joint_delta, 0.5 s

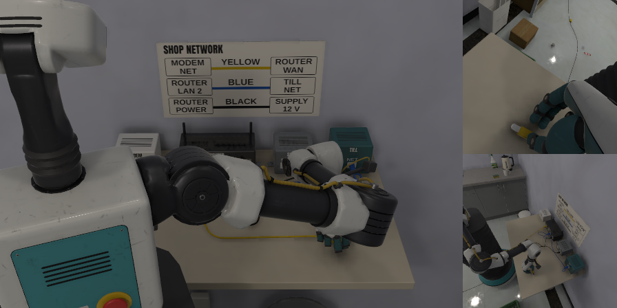R joints -17 65 92 66 -98 -157, 221 -591 24, 19 -21 -96, -93 29 -24, 12, tips 15 34 124, 23 61 126, 6 60 125, -10 40 66, -21 39 60. Torso joints 444. Base. Camera -616 -42 994, 77 -25 -59, -33 -94 -2

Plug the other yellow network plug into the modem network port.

R545460469456469471501t499499500i500500499m500500500r500500500l500500500 B500500500
